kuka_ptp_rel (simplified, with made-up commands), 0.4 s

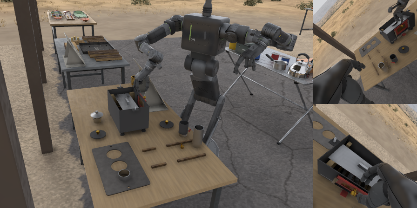R joints 69 18 -79 79 38 -91 91, 557 -87 219, -9 4 -99, 85 -52 -10, 29, tips 15 25 125, 24 69 126, 7 69 125, -10 40 66, -22 40 59. L joints -28 90 47 99 104 -74 -20, 399 464 447, 0 2 -100, -87 49 1, 96, tips 15 12 123, 24 -105 124, 6 -106 125, -10 -40 67, -22 -39 60. Torso joints 382. Base. Camera 1707 863 883, -72 -52 -45, -61 79 4

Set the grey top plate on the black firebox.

R: PTP_REL {A1 -0.10, A2 -0.04, A3 0.30, A4 0.00, A5 -0.15, A6 -0.18, A7 -0.18}
L: PTP_REL {A1 29.18, A2 -4.48, A3 -28.10, A4 0.22, A5 -1.36, A6 -1.55, A7 0.60}
SET_torso({t1 -0.9})
